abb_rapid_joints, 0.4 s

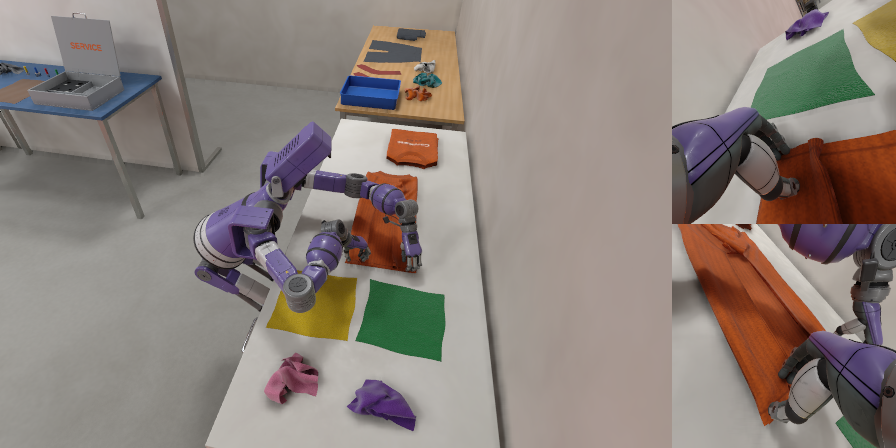R joints 128 55 -83 138 -115 72 -125, 450 -80 819, 0 0 -100, 85 53 0, 35, tips 15 22 125, 21 72 125, 4 72 126, -12 73 122. L joints 122 8 -71 57 88 -66 -22, 657 -84 818, 1 0 -100, -39 92 0, 35, tips 15 -22 124, 21 -72 125, 4 -71 125, -13 -72 122. Torso joints 222. Base. Camera 514 -1187 1956, -10 75 -66, 99 14 2
T_ROB_R: MoveAbsJ [127.8,54.6,-83.4,137.8,-115.4,71.7,-125.1], vmax, fine, tool0;
T_ROB_R: g_MoveTo 35.0;
T_ROB_R: Set_thumb [15.2,21.9,124.6];
T_ROB_R: Set_index [20.7,71.7,125.2];
T_ROB_R: Set_middle [4.3,72.1,125.6];
T_ROB_R: Set_ring [-12.4,72.5,121.5];
T_ROB_L: MoveAbsJ [122.2,7.6,-71.4,57.1,87.9,-66.4,-22.0], vmax, fine, tool0;
T_ROB_L: g_MoveTo 34.8;
T_ROB_L: Set_thumb [15.0,-21.8,124.4];
T_ROB_L: Set_index [21.1,-71.8,125.1];
T_ROB_L: Set_middle [4.0,-71.3,125.1];
T_ROB_L: Set_ring [-12.5,-72.2,121.7];
Set_torso [222.0];
Set_base [0.0,0.0,0.0];

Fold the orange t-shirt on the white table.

T_ROB_R: MoveAbsJ [127.4,54.0,-83.7,137.1,-115.8,71.5,-125.2], vmax, fine, tool0;
T_ROB_R: g_MoveTo 20.4;
T_ROB_R: Set_thumb [15.0,30.7,124.8];
T_ROB_R: Set_index [20.7,64.1,125.3];
T_ROB_R: Set_middle [4.4,63.9,125.5];
T_ROB_R: Set_ring [-12.4,63.9,121.5];
T_ROB_L: MoveAbsJ [121.8,8.3,-71.5,57.8,87.7,-66.4,-21.9], vmax, fine, tool0;
T_ROB_L: g_MoveTo 21.8;
T_ROB_L: Set_thumb [14.9,-29.4,124.5];
T_ROB_L: Set_index [20.9,-65.6,125.1];
T_ROB_L: Set_middle [4.0,-63.1,125.1];
T_ROB_L: Set_ring [-12.5,-63.6,121.7];
